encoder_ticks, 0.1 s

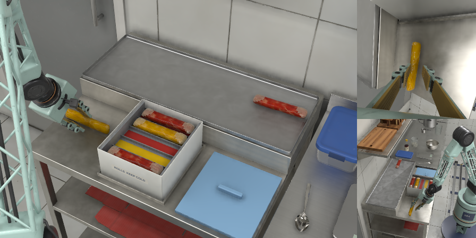R joints 53 24 140 -114 19 58, 317 -550 48, 0 -49 -87, 0 87 -49, 40. Torso joints 15. Base. Camera -560 349 1209, 35 -63 -69, -88 -48 0
2652,2318,3639,751,2265,2711,40,15,0,0,2048

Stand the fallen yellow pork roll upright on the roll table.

2651,2316,3641,767,2258,2696,40,15,0,0,2048
